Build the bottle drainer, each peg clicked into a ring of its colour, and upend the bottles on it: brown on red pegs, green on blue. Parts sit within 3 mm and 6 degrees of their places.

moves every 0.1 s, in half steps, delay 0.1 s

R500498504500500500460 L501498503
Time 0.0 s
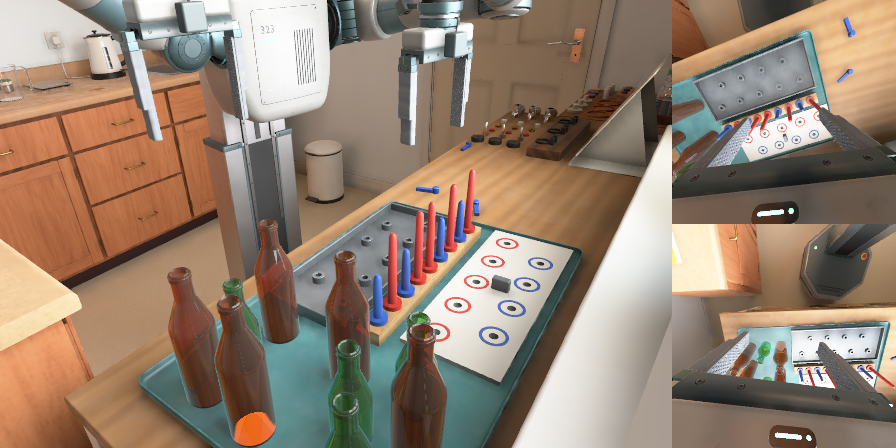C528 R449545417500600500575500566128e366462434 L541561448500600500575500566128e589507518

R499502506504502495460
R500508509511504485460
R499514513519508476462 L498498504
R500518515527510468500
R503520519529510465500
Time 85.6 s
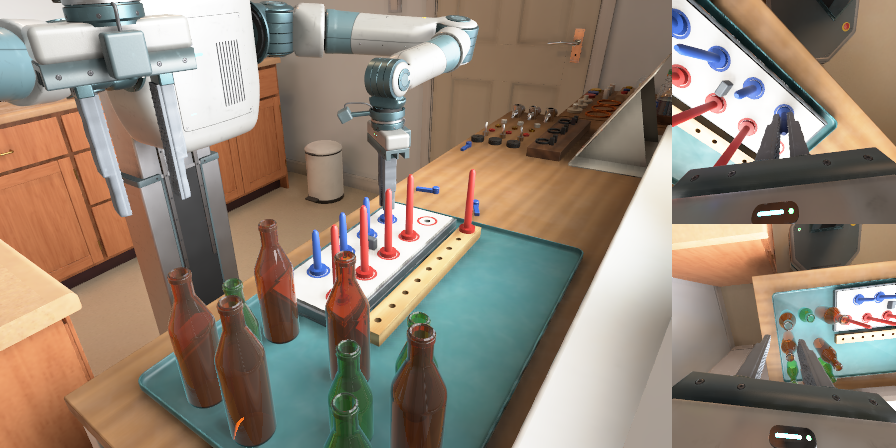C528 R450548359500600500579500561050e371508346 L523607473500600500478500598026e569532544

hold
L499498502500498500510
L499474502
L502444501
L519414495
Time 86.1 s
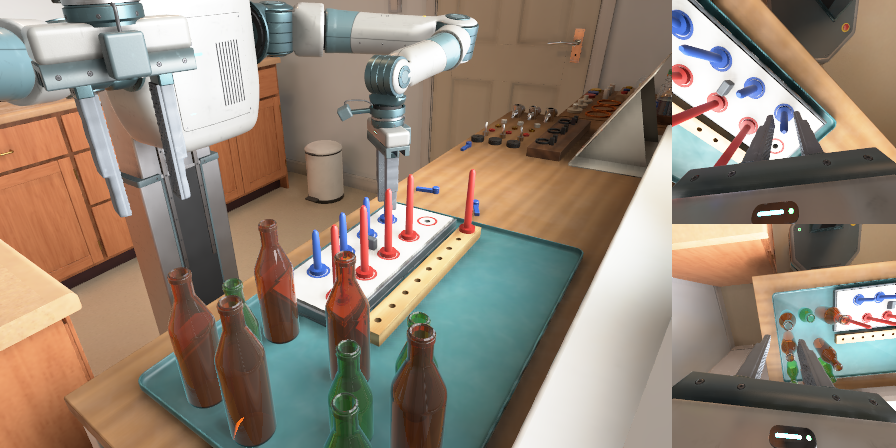C528 R450548359500600500579500561050e371508346 L523605473500600500477500597036e569530544

L540404489
L569416478
L590438470
L605458465e500474509
Re505506498 L612466464e500478504
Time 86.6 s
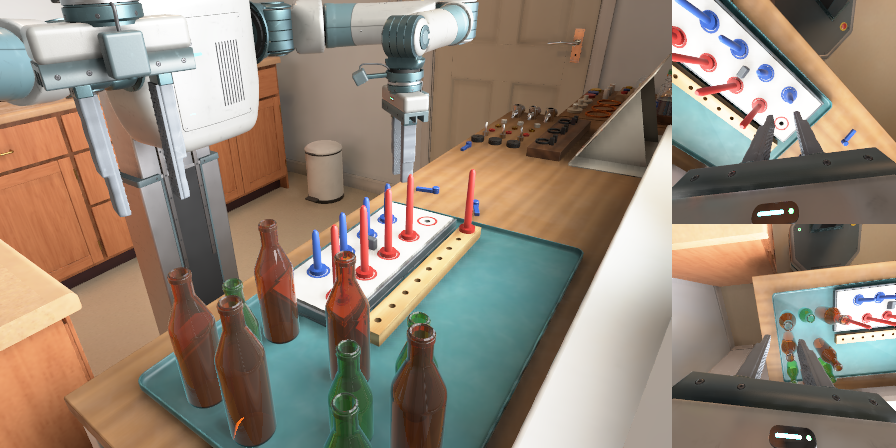C528 R450548359500600500579500561050e371508346 L535588468500600500477500597036e570521546

L614468465e500480500
L611470466
L597472468
L577478475
L548486484
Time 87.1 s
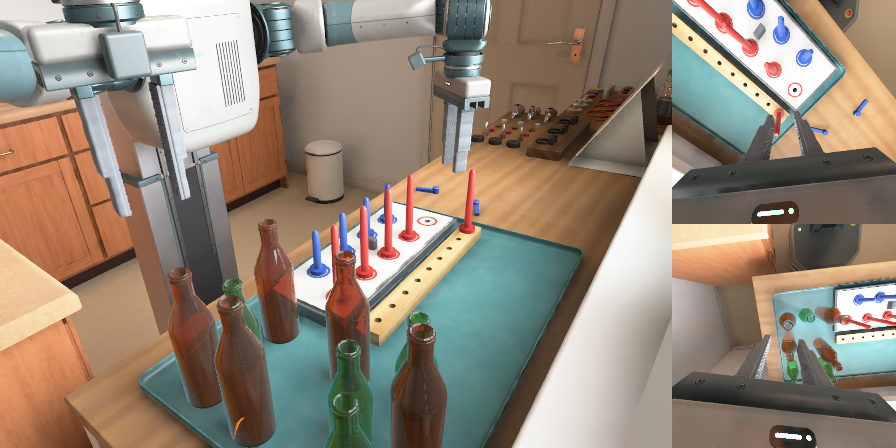C528 R450548359500600500579500561050e372509345 L559582461499600500477499597036e569517545

L525492493
hold
hold
hold
hold
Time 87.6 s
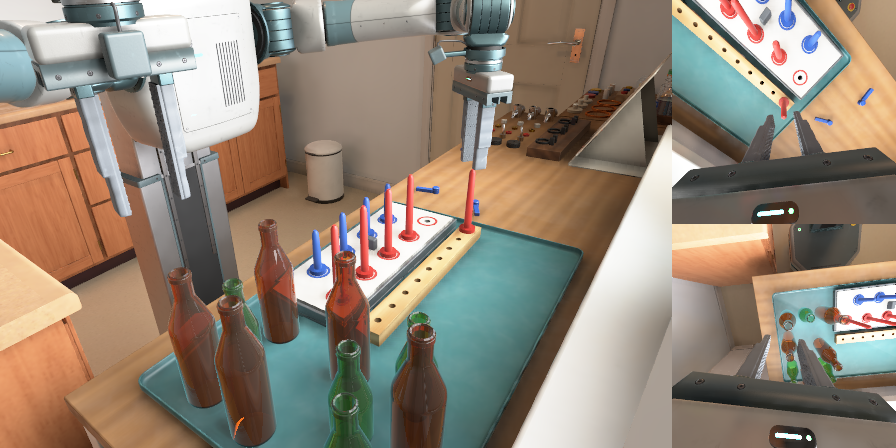C528 R450548359500600500579500561050e372509345 L563580459500600500477500597036e569517544

hold
L499518502
L499538502
L499564502
L499576502
L499574502
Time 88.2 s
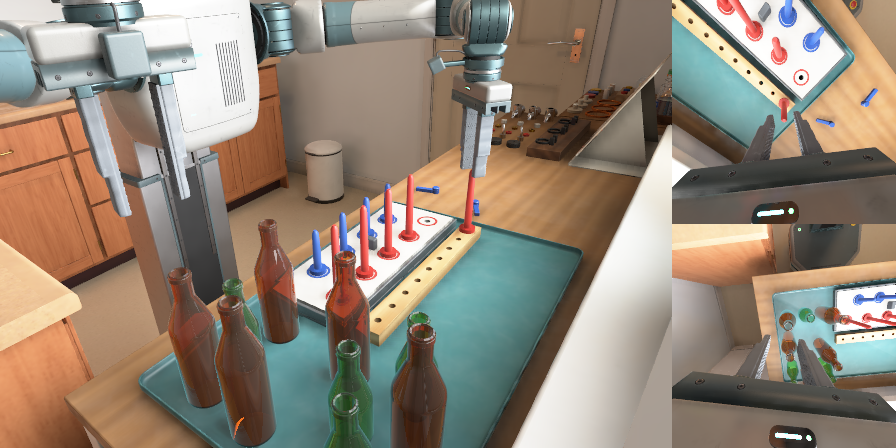C528 R450548359500600500579500561050e372509345 L563588459500600500477500597036e570522544

L499562502
L499536502
hold
L499502502
hold
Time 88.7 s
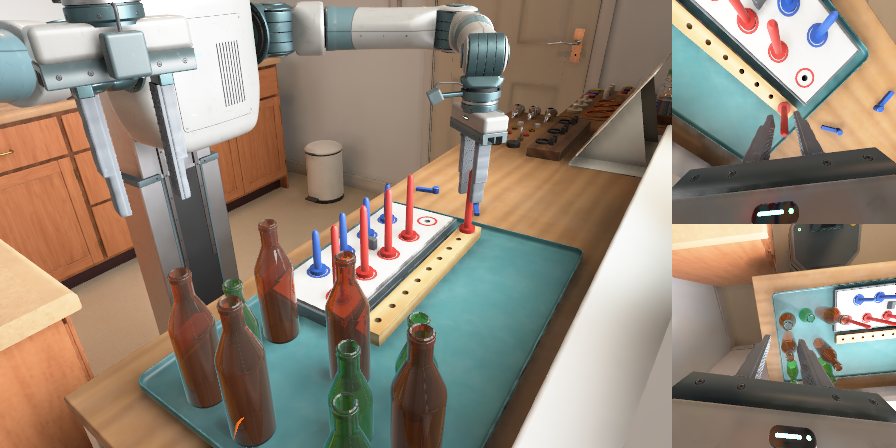C528 R450548359500600500579500561050e372509345 L563598459500600500477500597036e569526544

L499498502498500499464
L499498502
hold
hold
hold
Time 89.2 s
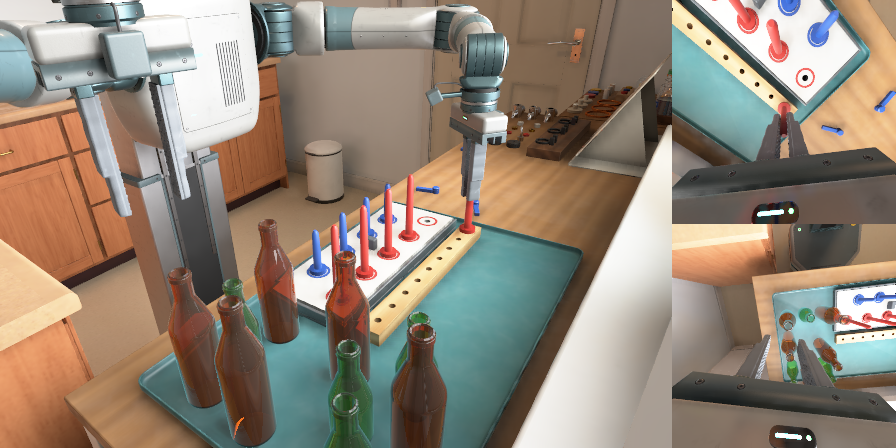C528 R450548359500600500579500561050e372509345 L563598459500600500477501597011e569526544

hold
R522508501 L499466502
R548518501 L495440507e501466498
R581530499 L470436518e500462509
R601540499 L441460535
R615546498 L420480548
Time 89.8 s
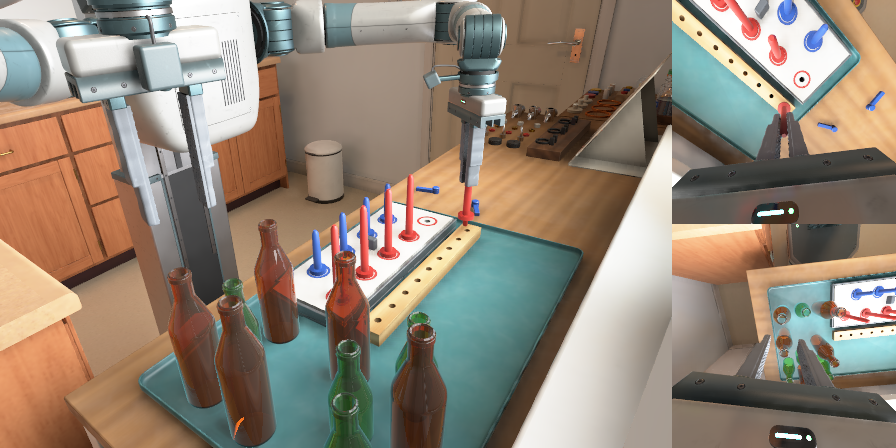C528 R462553359499600501579500561050e382509344 L559589461501600499477501597011e570521546

R619548498 L417488551
R622546497 L429496543
R622546497e612510508 L442504532
R622548495 L465506520
R621548494 L482504512
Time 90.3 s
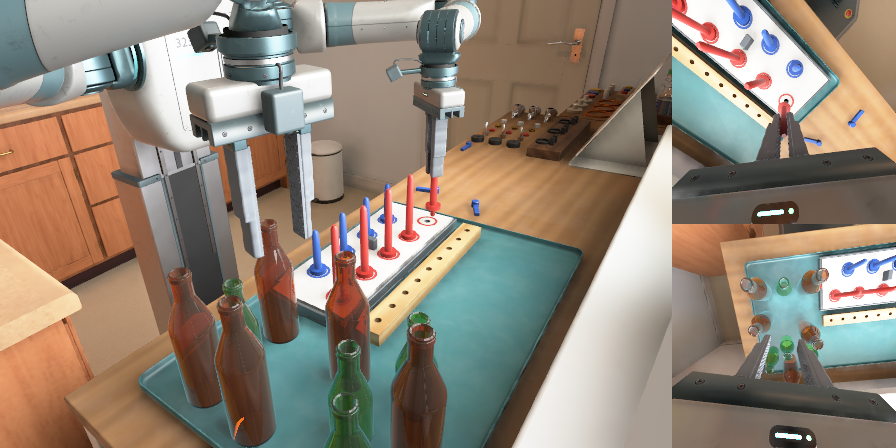C528 R488563358499600501579501561050e406512345 L545589469501600499477501597011e569521551

R621548494
R620548496
R617554497
R608560497 L497498501
R582566497
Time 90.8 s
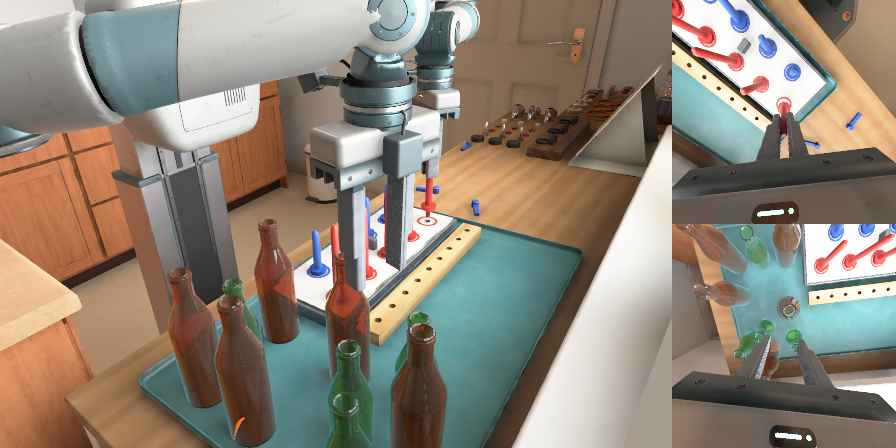C528 R513575357499600501579501561050e429517351 L545589470500600500477500597011e569522551

R554562497
R525544498
R509524500
R502506501499500497500
hold
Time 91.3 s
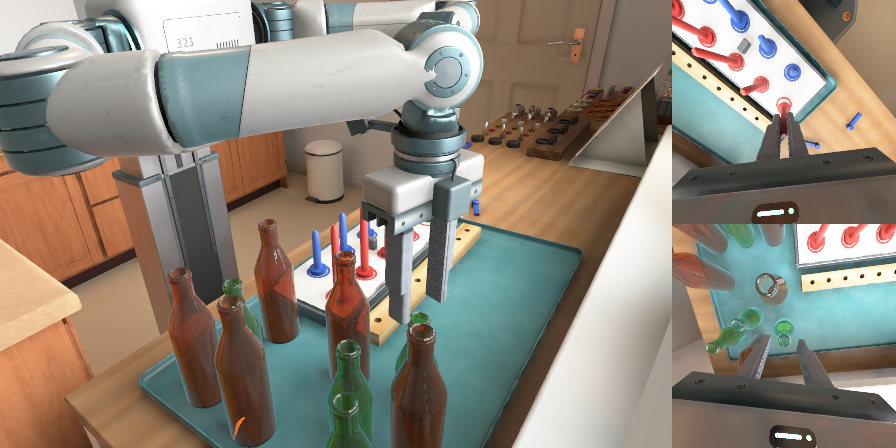C528 R520584356499600500579500561050e436521353 L544589469500600499477501597011e569522551

hold
R498498499
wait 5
R497498501
R496498500 L496498498
hold
hold
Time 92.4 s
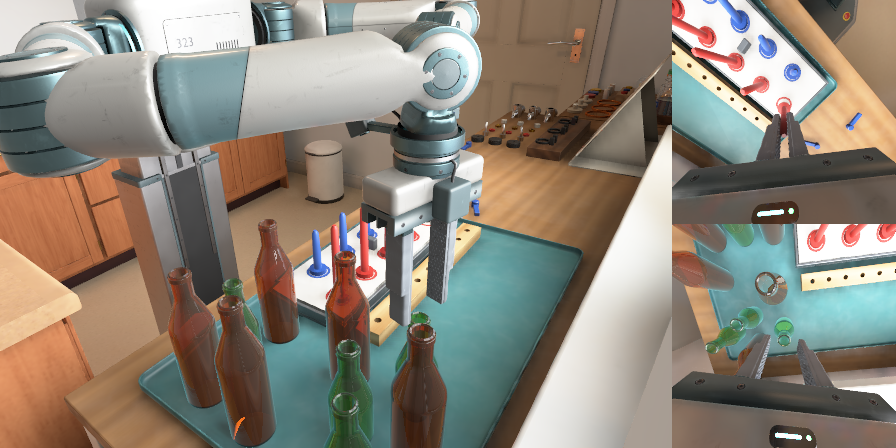C528 R520584356500600500579500561050e435521353 L544589469500600499477501597011e569522551

hold
hold
R499524502 L497514501
R499548502 L497528501
R497566501 L497540501
R499562502 L500540500
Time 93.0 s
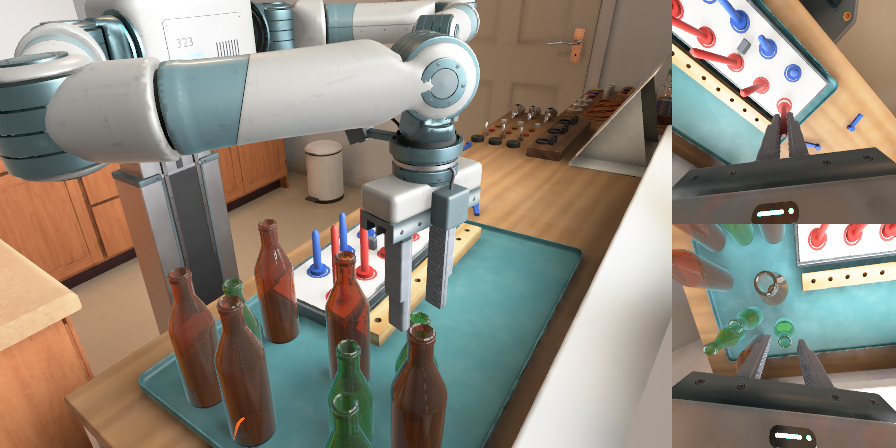C528 R520589356500600500579500561050e435525353 L544592469500600500477500597011e569524551

R497544503 L497540501
L497540501
L498534499
L500536500
R503500499
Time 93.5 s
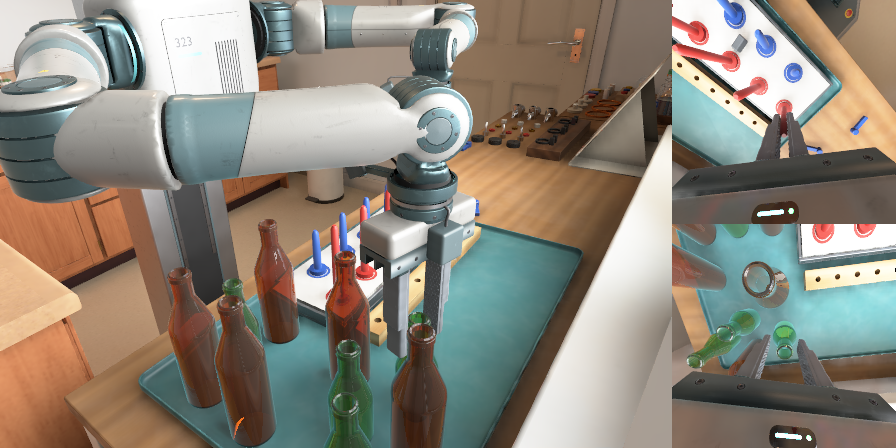C528 R520596356500600500579500561050e435528353 L544596469501600500477500597011e569526550

L500526500
L497512501e499502497
L497500501e499494497
L497496501
hold
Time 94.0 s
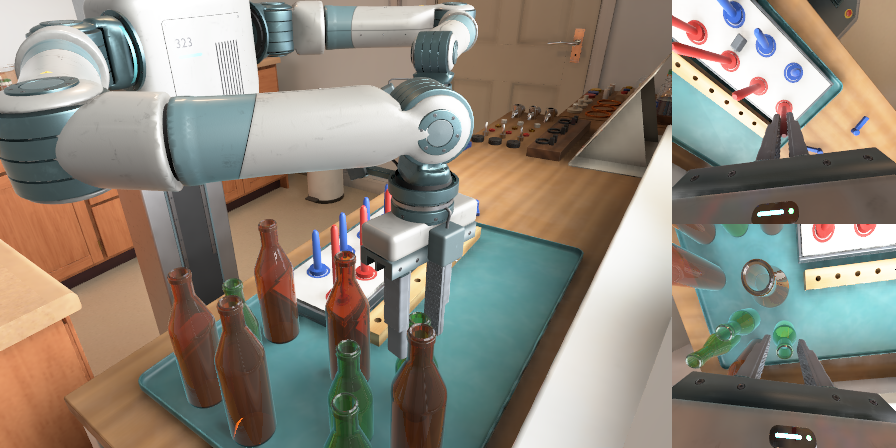C528 R520597356500600500579500561050e435528354 L544597469500600500477500597011e569525550

hold
hold
hold
R497498501498500499460 L498496499500500500519
R497498501498500499460
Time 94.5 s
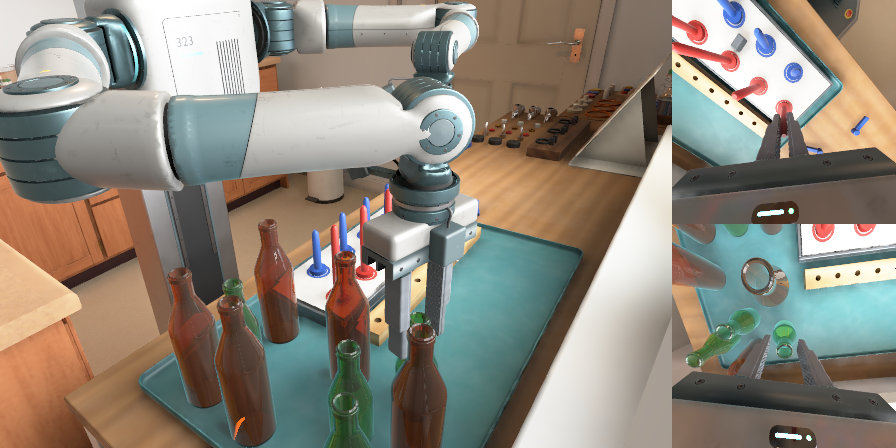C528 R520596356500600500579500561047e435527353 L544597469500600500477500597013e569525550

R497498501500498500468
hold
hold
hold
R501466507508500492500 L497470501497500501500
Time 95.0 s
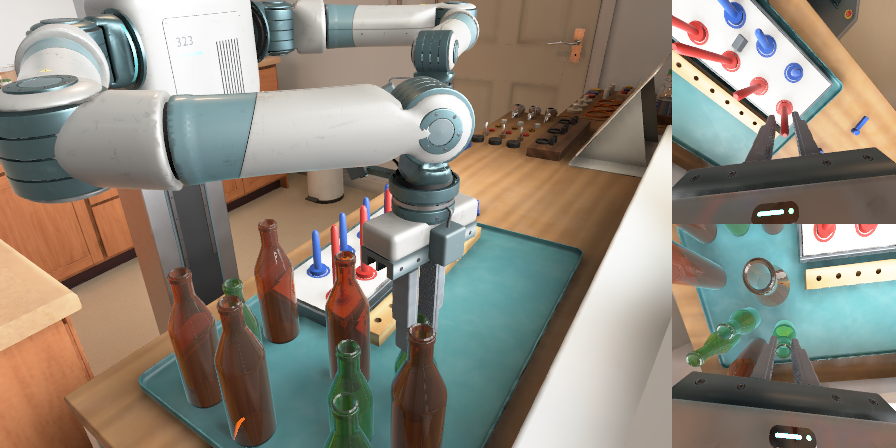C528 R520596356500600500579500562026e435527353 L544597469500600500477500597030e569525550

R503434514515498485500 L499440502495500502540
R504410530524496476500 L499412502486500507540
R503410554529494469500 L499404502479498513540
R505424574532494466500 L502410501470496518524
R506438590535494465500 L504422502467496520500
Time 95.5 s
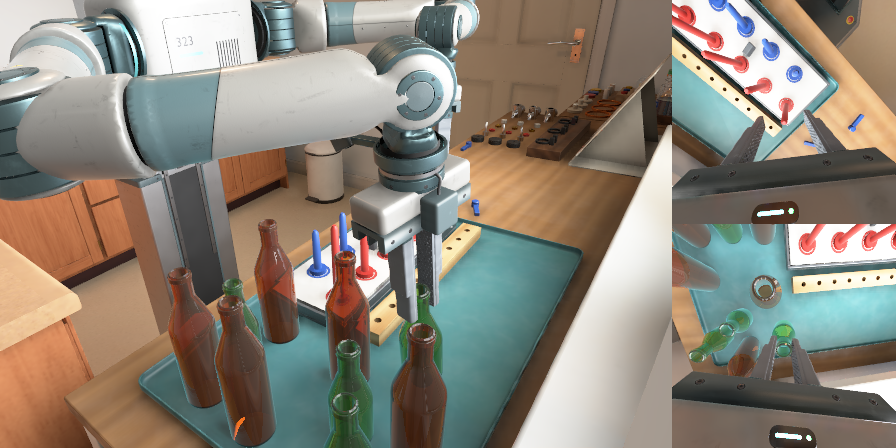C528 R521583362514598514576480562026e426525349 L544582469495600491477507597086e569520559

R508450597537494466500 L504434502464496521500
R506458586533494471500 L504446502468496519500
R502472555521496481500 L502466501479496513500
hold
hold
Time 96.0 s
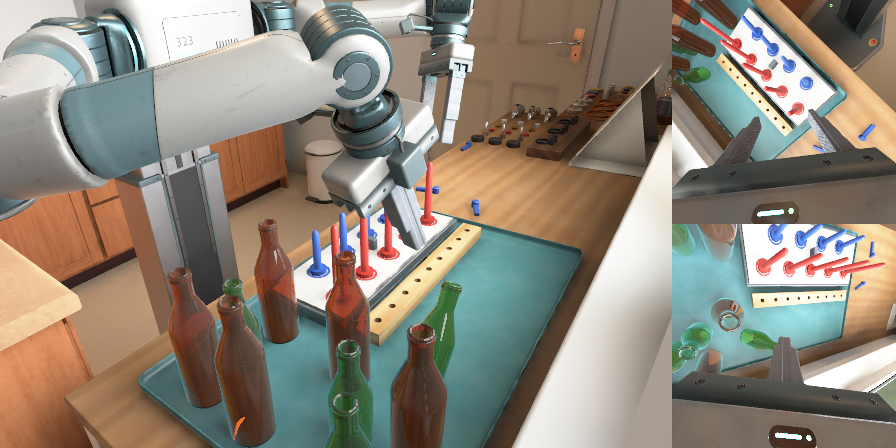C528 R523573378532588534567453558000e417530347 L545571469484594470472525593088e566521573

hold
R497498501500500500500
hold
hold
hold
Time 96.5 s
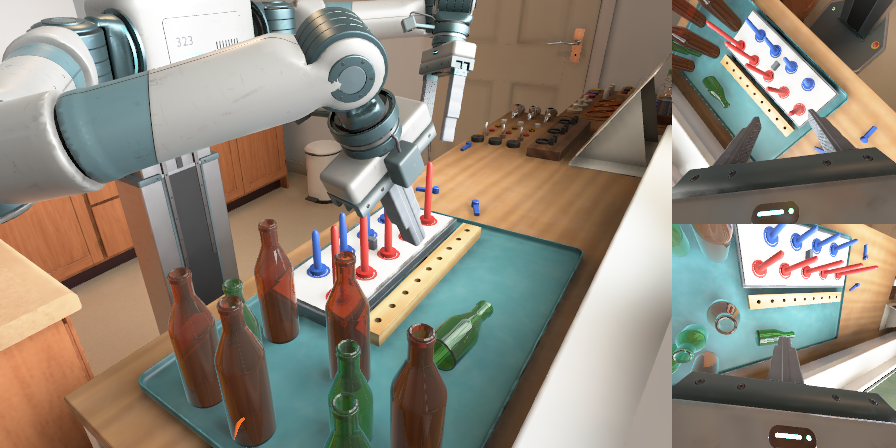C528 R523573379533588535566452558000e417530347 L546571469483594470471525593088e566521573

R503506499498508504540
R509512500499518506540
R514520502500530511540
R516524503499538513539
R516528503498542514500
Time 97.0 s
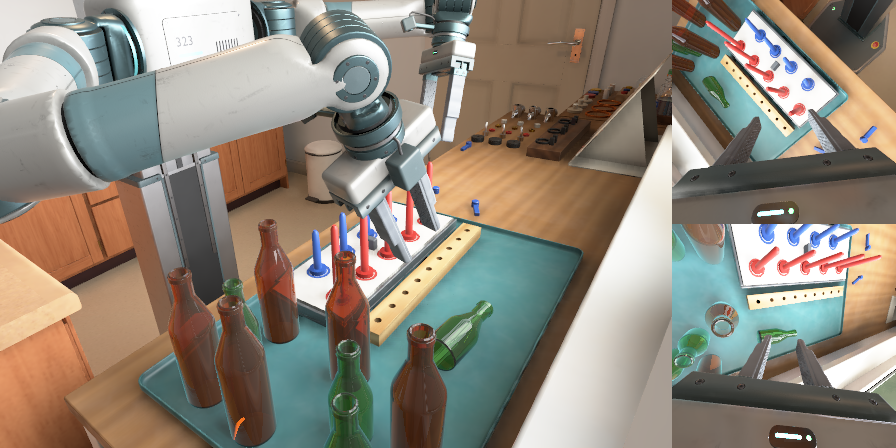C528 R524576378533589531574455550061e419530348 L546571469483594470471525593088e566521573

R517528501497544516500
R518530499499544517500
R517530501499544517500
R517530501500544515500
R516528503498542514500
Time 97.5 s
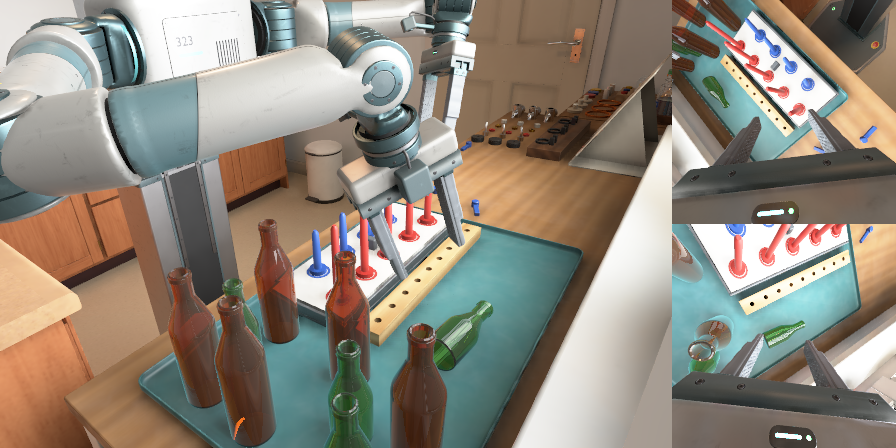C528 R528582379529593520591466523076e426529350 L546571469483594470471525593088e566521573

R517526501498542514500
R517528501497542516500
R515528500497544516500
R514528502497544516500
R514528502498544514500
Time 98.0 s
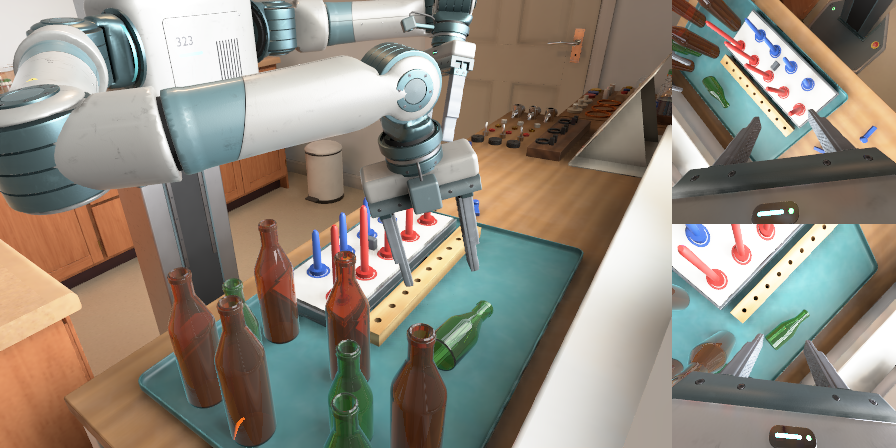C528 R533589379523597510597478492076e435529353 L546571469483594470471525593088e566521573

R515528505500542515500
R514528502500542515500
R514528502499542517500
R514528504497544516500
R514528504497544516500
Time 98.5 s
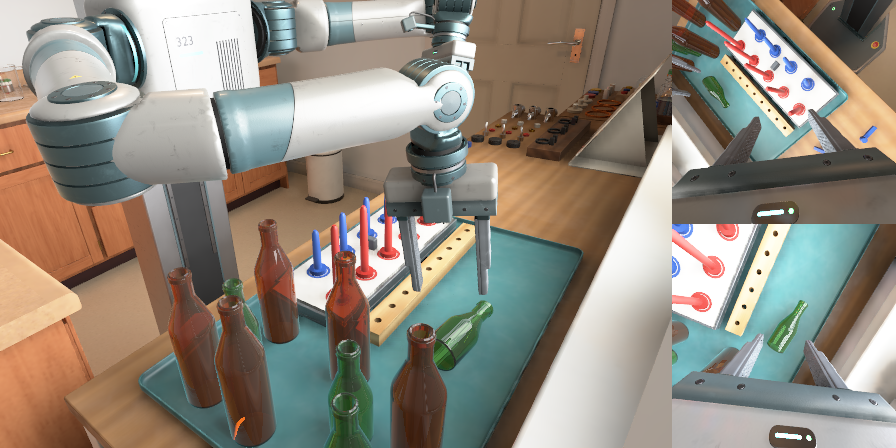C528 R536595379513599504592490462076e445530359 L546571469483594470471525593088e566521573

R514528504498544514500
R514526504498542514500
R512522503499536513500
R508518501498528510500
R504510502499518506500
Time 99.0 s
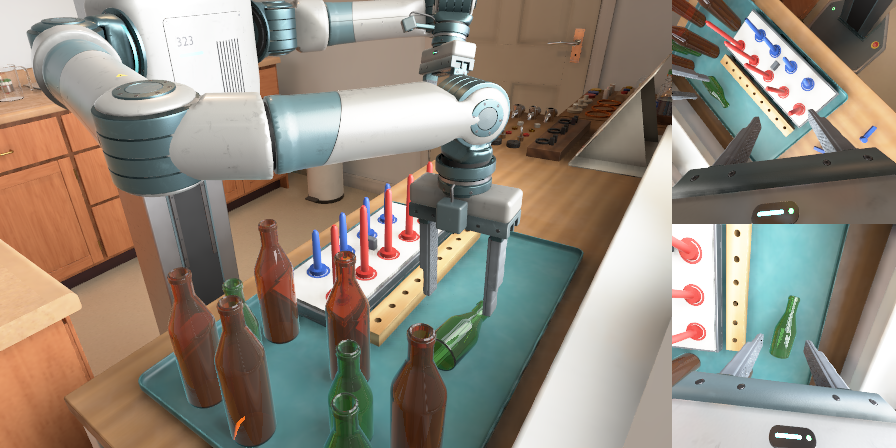C528 R540601380502600501577499436076e454532366 L546571469483594470471525593088e566521573

hold
R498500499500504500500
hold
hold
hold
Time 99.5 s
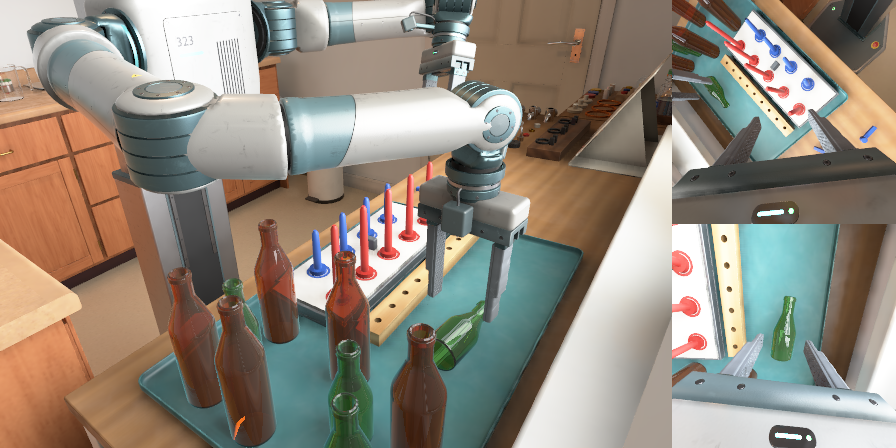C528 R540603380500600500572500431076e456532367 L546571469483594470471525593088e566521573

hold
R497522501
R498546499
R498568499
R498574499
R499572502500502500500
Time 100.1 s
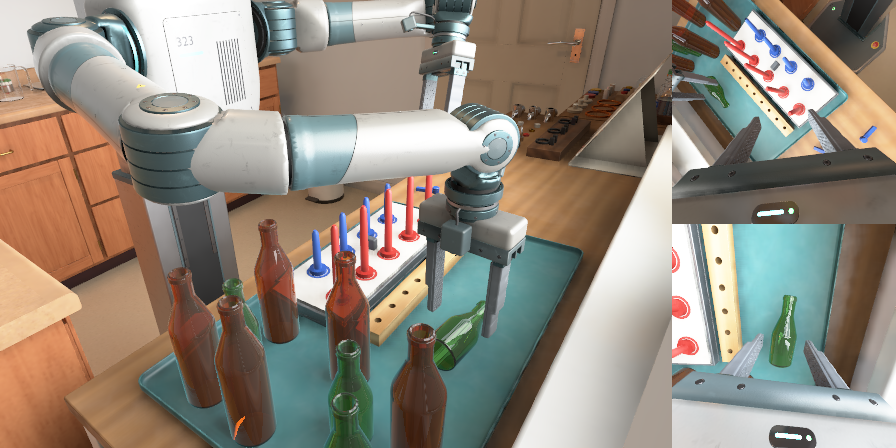C528 R541612380500600500572500431076e456537368 L546571469483594470471525593088e566521573

R497566501
R498544499
hold
hold
hold
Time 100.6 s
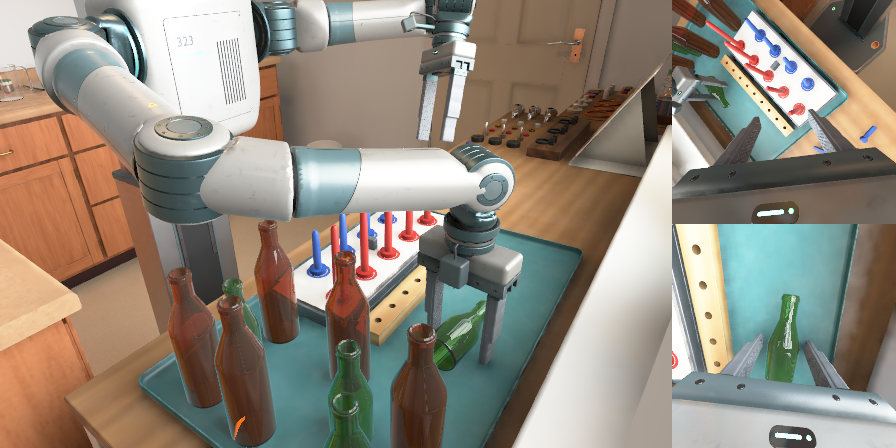C528 R541622380500600500572500430076e457542369 L546571469483594470471525593088e566521573

R497498501500500500460
R497498501500500500460
R497498501500500500460
R497498501500500500490
R497498501500500500490
R497498501500500500490
hold
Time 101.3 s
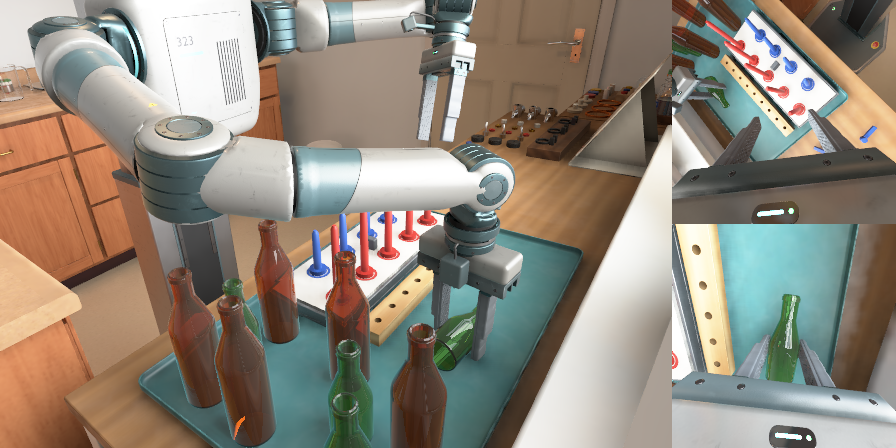C528 R541621380500600500572500430052e457542369 L546571469483594470471525593088e566521573

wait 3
R497464503500504500500 L496486498497500501500
R497430507500510500500 L496474498
R495402515498522499500 L496464498497500503500
R492400527500534500500 L496462500497500503500
R491412535500544500500 L496464498495500502500
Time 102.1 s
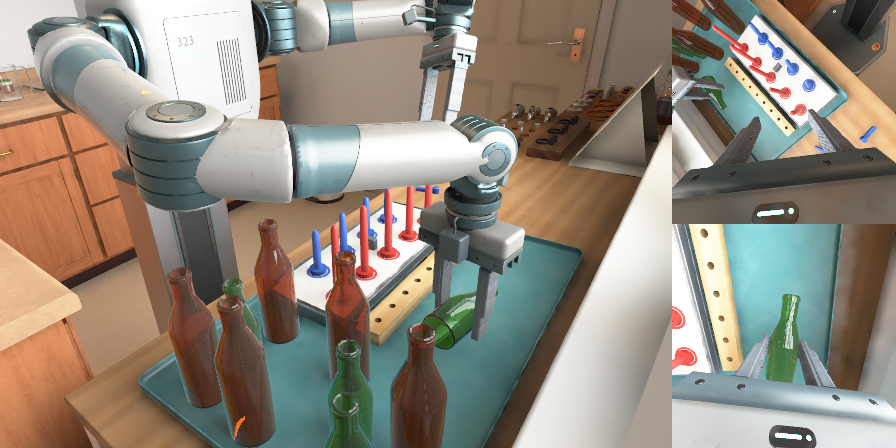C528 R540609382500600499564500423052e456535368 L546566469482593468471526592088e566519574

R492428538500548500500 L496468498492498503500
R491444540500548500500 L495470496491498505500
R492452538500548500500e509474504 L495472496489498506500
R492456538500548500500 L494474493486498507500
R492460538502548501500 L494476493485498509500
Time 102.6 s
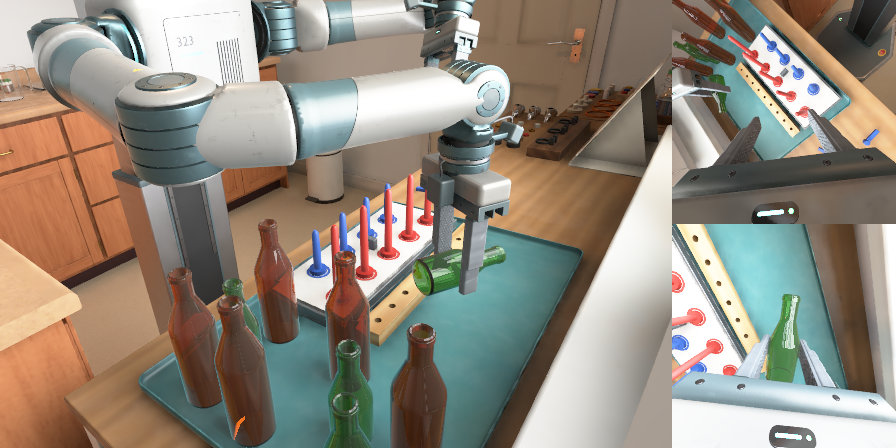C528 R539596390500600499532499405052e457529367 L545560468479590461469531590088e565519577

R491464540502548501500 L494478493485498509500
R492464538500548500500 L493478495485498509500
R492464538500548500500 L494480493485498509500
R490464537500548500500 L494482493485498509500
R490462537500548500500 L496482494485498509500
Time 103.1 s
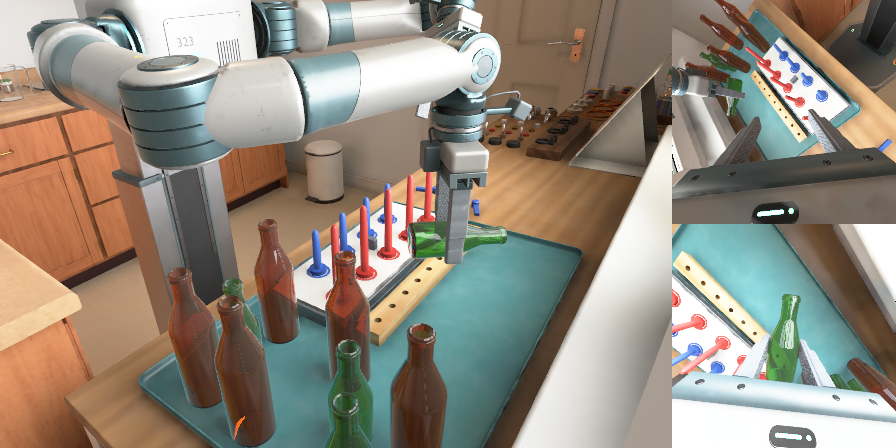C528 R538589399500600500497500400052e459526368 L545556467474583451465539585088e563521582

R490462537500548500500 L496484494485498509500
R493462536500548500500 L495482496485498509500
R492464538500548500500 L493484495485498509500
R492464538500548500500 L493484495485498509500
R491464540500548500500 L494486493485498509500
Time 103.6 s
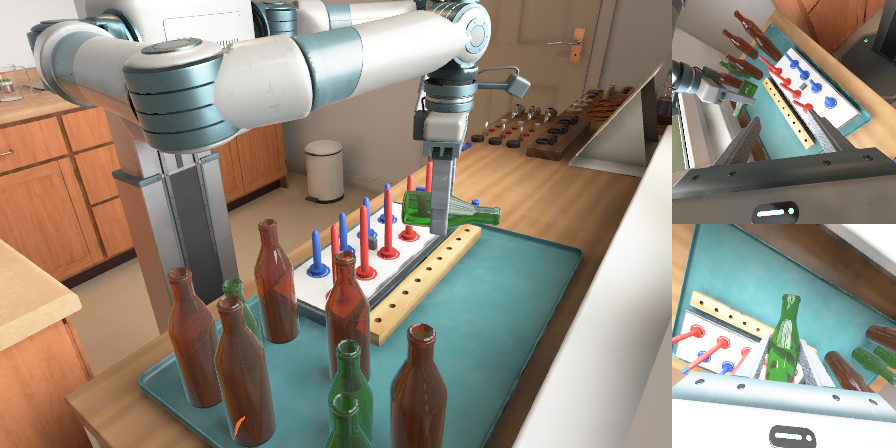C528 R537582407500600500462500408052e461522370 L544553466469576442461545580088e561523587

R492462538502548501500 L496486494483498508500
R490462537502548501500 L494486493483498508500
R490464537500548500500 L493484495485498509500e491504520
R490464537500546500500 L493486495485498509500
R492464538500546500500 L495484496485498509500
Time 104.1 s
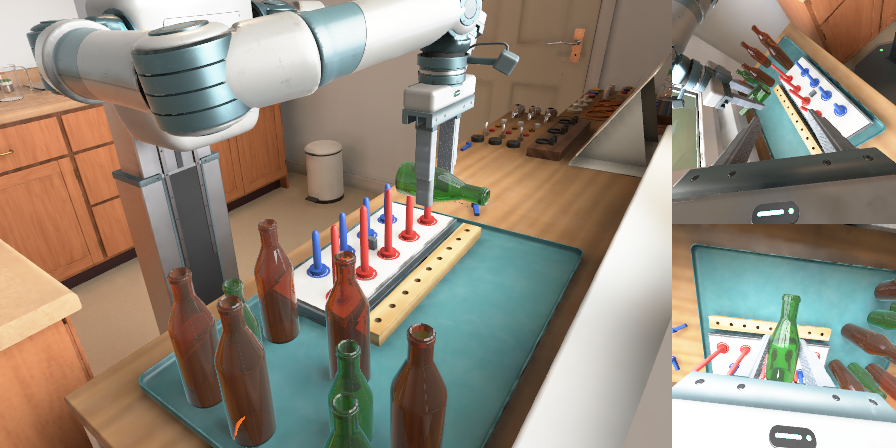C528 R535574415499600500432500427052e463518372 L544550465466566434457552574088e559525592

R492462538500548500500 L495486496485498509500
R492462538500548500500 L496486494485498509500
R492462538500548500500 L496486494485498509500
R492464538500548500500 L494486493485498509500
R490464537500548500500 L493486495485498509500
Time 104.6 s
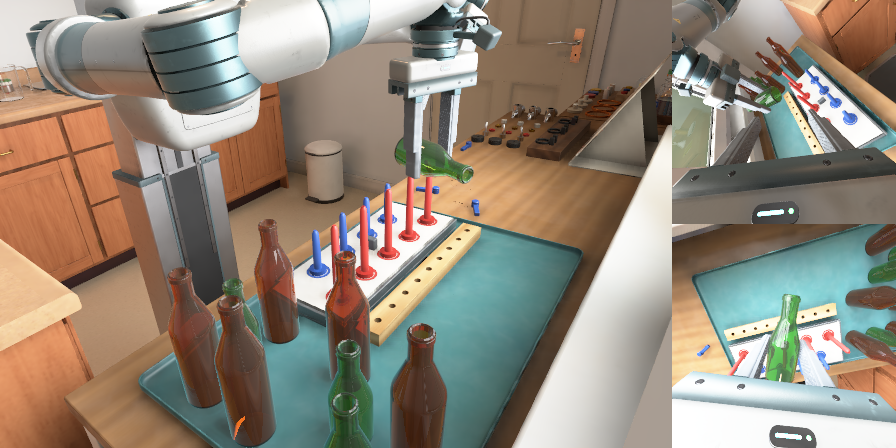C528 R534567423500600500410500456052e466513375 L544547464463556426452556567088e557527596

R490464537500548500500 L495486496485498509500
R490462537500548500500e512462518 L495486496485498509500
R492462538500548500500e507446518 L495486496485498509500
R492462538500548500500e505448518 L495486496485498509500
R492464538501548498500 L495486496483498508500
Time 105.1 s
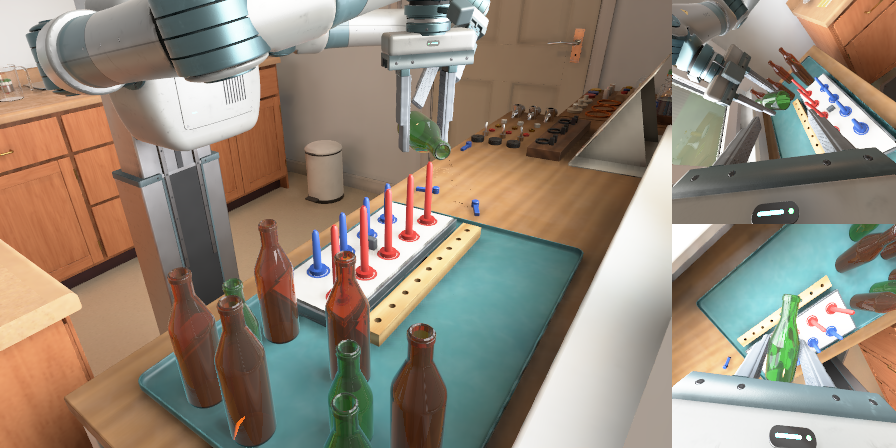C528 R533559432500600500400500490052e468504379 L543545463460545420447560560088e555530599

R490464537501548498500 L495488496485498509500
R490464537502548501500 L495488496485498509500
R493462536502548501500 L495486496485498509500
R492462538502548501500e509462524 L497488497486498507500
R492464538500548500500e505442528 L497488497489498506500
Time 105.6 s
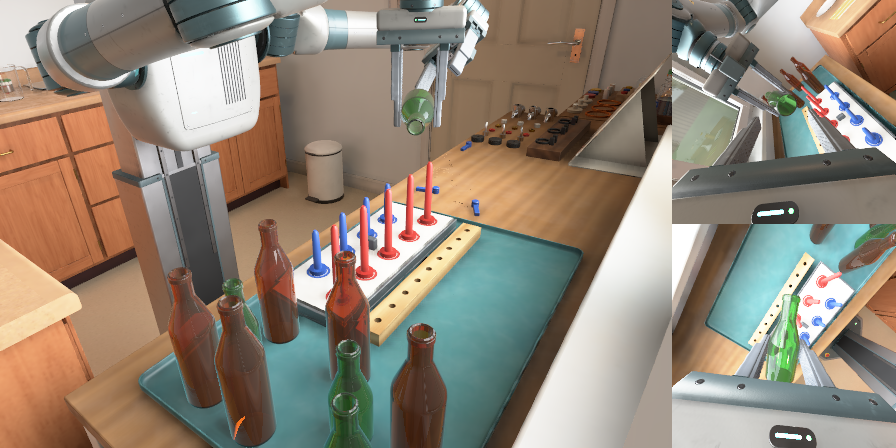C528 R532552440500600501404500526052e469497383 L543543462459534415443563552088e553532602

R490462537500548500500e502438529 L497490497489498506500
R491464535500546500500e502442529 L495490498489500506500
R491468531500540500500e494426533 L495492498491500505500
R493474525500532500500e480388546 L497490497491500505500
R495482517500522500500e478400541
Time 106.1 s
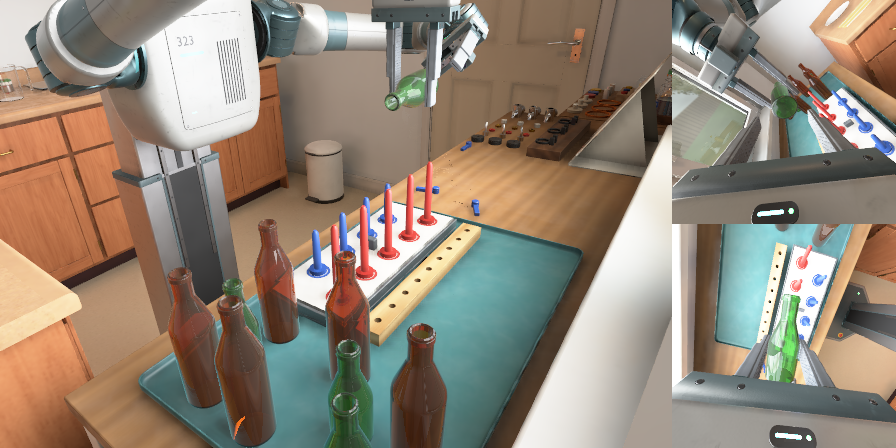C528 R531546447500600500417499555052e468481389 L543541461458525413440564547088e552535603

Re483436528
hold
R496496498
hold
hold
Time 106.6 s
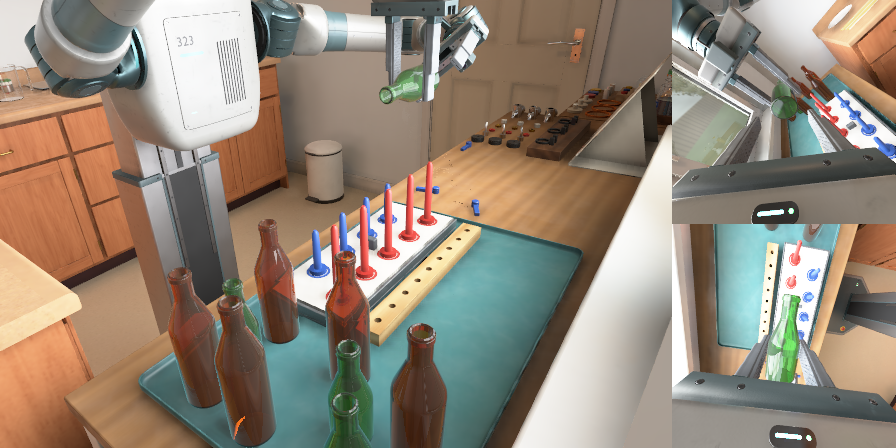C528 R531545448500600501420499560052e466472393 L543541461458524412439564546088e552535603

hold
hold
hold
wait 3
R496498498 L494498499
R495498498
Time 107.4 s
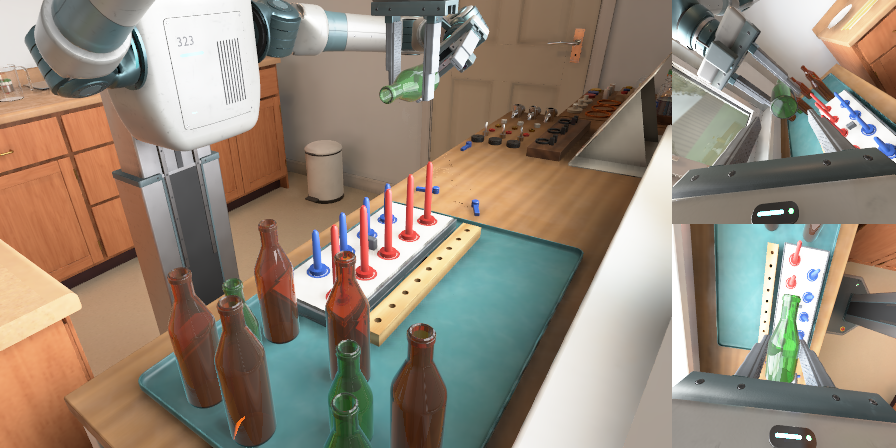C528 R531544448500600500420499560052e466472393 L543541461458524412439564546088e552535603

hold
hold
L496496498
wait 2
L480498480
L465496461500498500500
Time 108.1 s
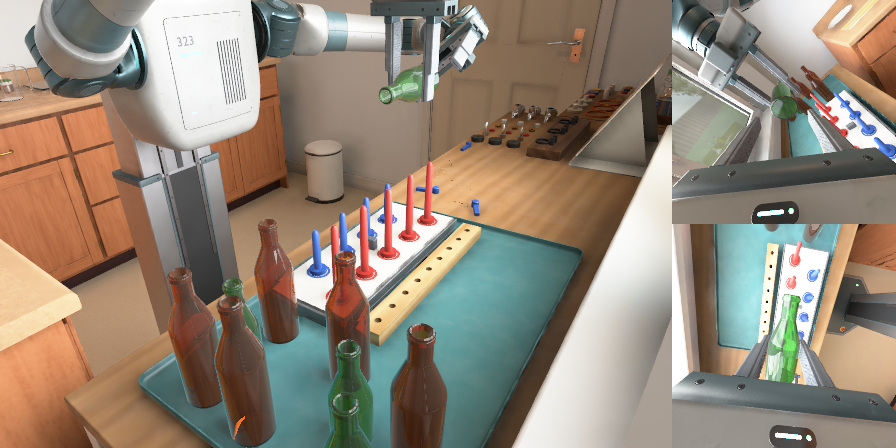C528 R530545448500600500420499560052e465472393 L543540461458524412439564546088e552535602

L452496446
R496496498501502498500 L453494447
L464496462
hold
hold
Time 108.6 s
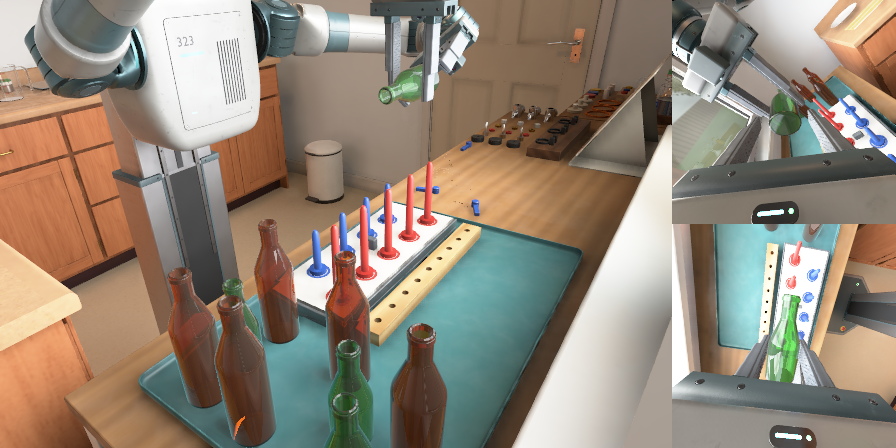C528 R530544448500600501420500560052e465472392 L535540451459524412438564546088e557536595

hold
L497498501498500499460
L496498498498500499460
L496498498500500500460
L496496498500498500460
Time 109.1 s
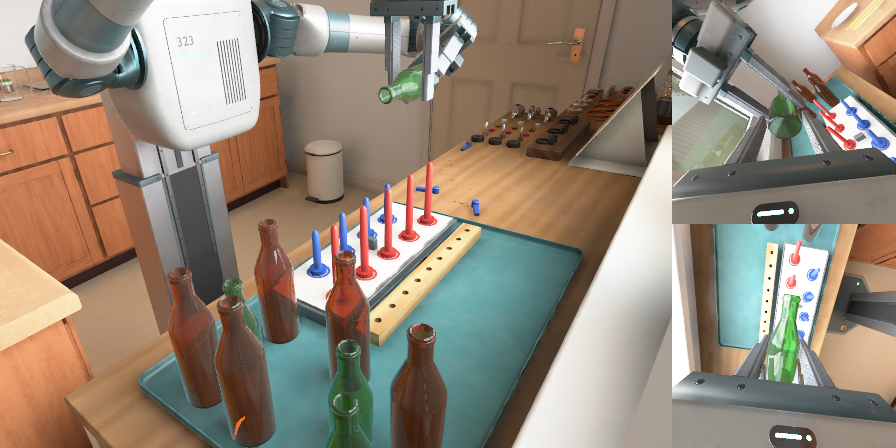C528 R531544448500600501420500560052e465472392 L535540451459523412439564546053e557536595

L498496499500500500490
L498496499500500500490
L498496499500500500490
hold
hold
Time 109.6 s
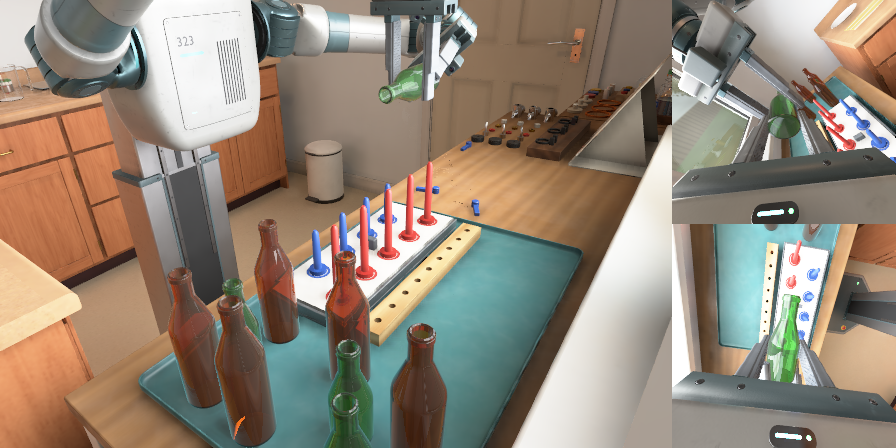C528 R531544448500600501420500560052e465472392 L535540451459524412439564546053e557536595

hold
hold
R496500500498500499520
hold
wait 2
R498482499
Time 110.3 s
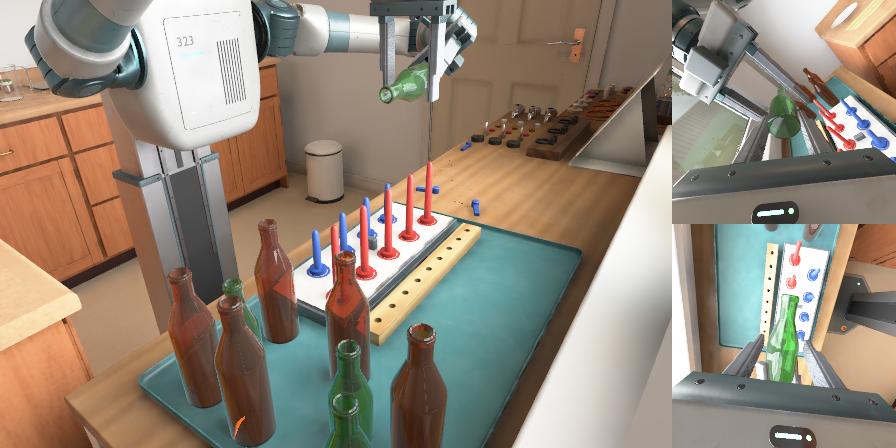C528 R530544448501600500420500560072e465472392 L535540451459524412438564546053e557536595

R498454499
R498422499
R496398500
R479406482 L495500502503500497500
R454438449 L493506506510500491500e504474500
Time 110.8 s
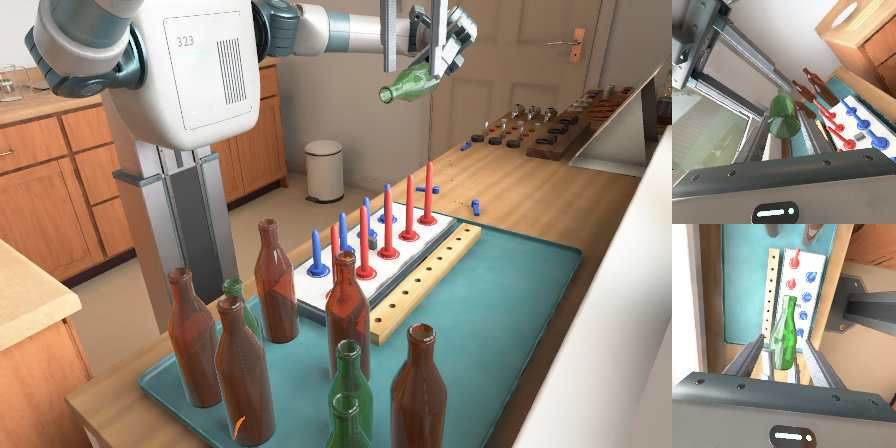C528 R530529448501600500420500560072e462465395 L535540452459524412439564546053e557536595

R432474416 L490512509519500487500e507464494
R419494397 L484516512527500479500e508452491
R416498393 L482518516533500475500
R415500395 L484522521536500472500
R423498407 L487522525536500472500
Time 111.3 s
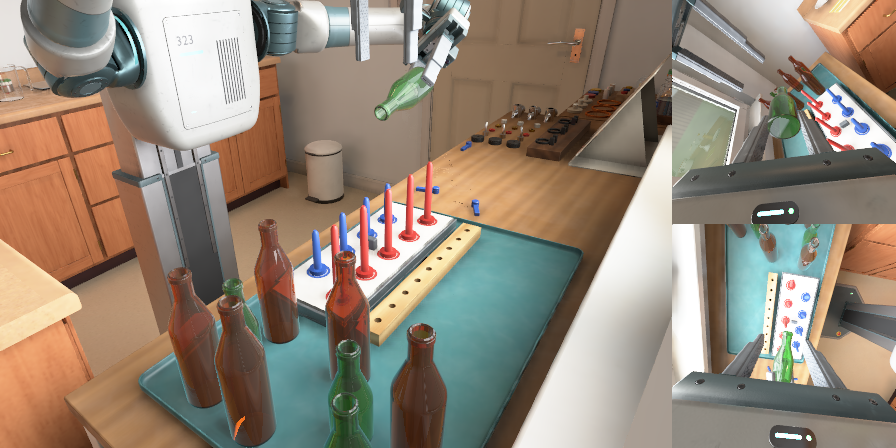C528 R515526427501600500420501560072e445464378 L533544454464546419448562559053e558526593

R437498424 L487522525539500471500
R455498448 L487520525537500470500
R474498469 L488520523539500471500
L489518526536500472500
L489518526536500472500e519448443
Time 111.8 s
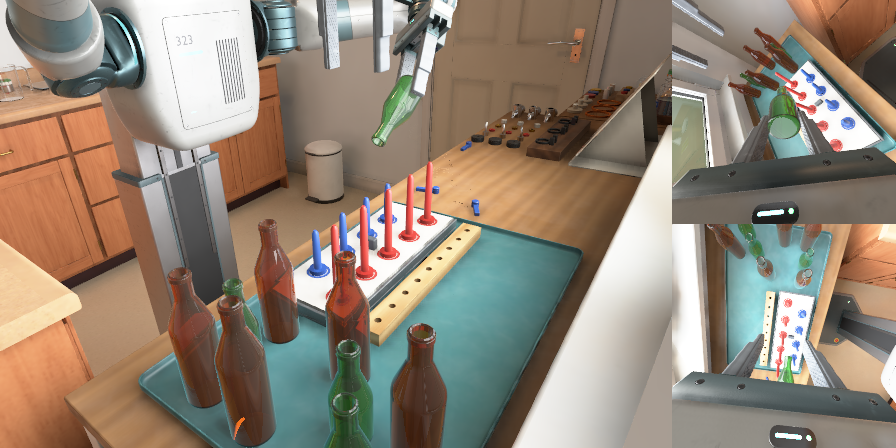C528 R506526416501600500420501560072e435466370 L531549460477574436461553575053e562517584

L488518527536500472500
L488516527537500470500
R496498500 L488514527538500473500
L487516525538500473500
L489516526538500473500
